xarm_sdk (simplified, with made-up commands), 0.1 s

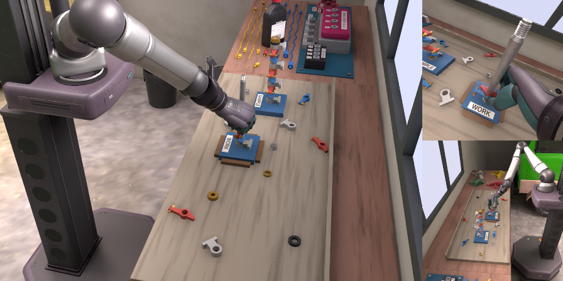R 478 90 112, -2 38 -93, 100 7 0, 12, tips 15 28 124, 15 64 125, 7 45 63, -10 43 56, -22 42 51. Base. Camera 662 -987 864, -20 78 -59, 97 24 0
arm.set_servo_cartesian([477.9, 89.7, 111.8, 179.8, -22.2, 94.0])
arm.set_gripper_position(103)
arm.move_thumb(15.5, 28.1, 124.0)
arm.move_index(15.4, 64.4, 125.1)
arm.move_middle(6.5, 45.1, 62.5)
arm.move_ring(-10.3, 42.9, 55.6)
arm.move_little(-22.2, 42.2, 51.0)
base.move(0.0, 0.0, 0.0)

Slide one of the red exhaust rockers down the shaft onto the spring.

arm.set_servo_cartesian([477.7, 89.6, 111.2, 179.8, -22.2, 94.0])
arm.set_gripper_position(133)
arm.move_thumb(15.5, 25.1, 124.0)
arm.move_index(15.4, 67.4, 125.1)
arm.move_middle(6.5, 45.3, 62.6)
arm.move_ring(-10.7, 42.3, 56.1)
arm.move_little(-21.8, 42.3, 51.2)
base.move(0.0, 0.1, 0.0)
